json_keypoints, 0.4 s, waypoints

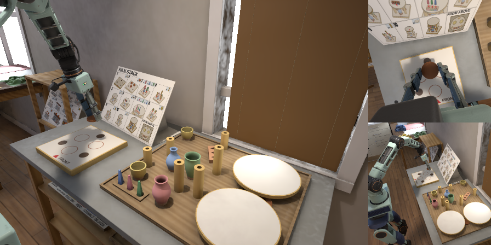R 550 415 144, 25 -2 -97, 1 -100 2, 51. Base. Camera 55 -403 539, 73 52 -44, 59 -81 2
{"arm": {"points": [519.8, 417.4, 260.4, 549.9, 451.1, 143.7, 550.2, 379.9, 144.9]}, "base": [0.0, 0.0, 0.000]}

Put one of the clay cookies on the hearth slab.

{"arm": {"points": [493.6, 470.8, 210.7, 522.7, 501.0, 94.0, 523.1, 438.9, 94.6]}, "base": [-0.7, 0.5, 0.000]}
